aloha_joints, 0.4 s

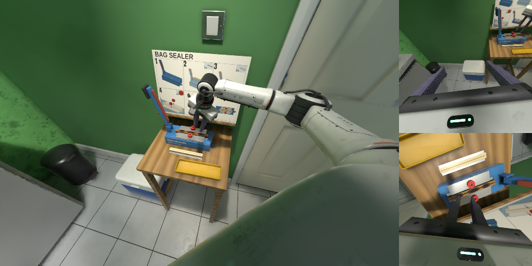R joints 69 44 -71 87 -114 81 -72, 581 -261 119, 25 2 -97, 89 38 24, 30. L joints -18 48 65 125 -85 89 -22, 383 427 340, 76 -37 -54, -46 -89 -4, 128. Torso joints 351. Base. Head -28 46. Camera 141 -37 581, 62 -32 -72, -46 -89 0
[-0.309, 0.842, 1.130, 2.187, -1.479, 1.551, -0.382, 1.00, 1.210, 0.768, -1.245, 1.515, -1.984, 1.419, -1.255, 0.24, 0.351, 0.000, 0.000, 0.000, -0.480, 0.798]

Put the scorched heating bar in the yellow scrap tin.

[-0.309, 0.842, 1.130, 2.187, -1.481, 1.551, -0.381, 1.00, 1.020, 0.963, -1.062, 1.596, -1.817, 1.279, -0.551, 0.24, 0.351, 0.000, 0.000, 0.000, -0.479, 0.798]
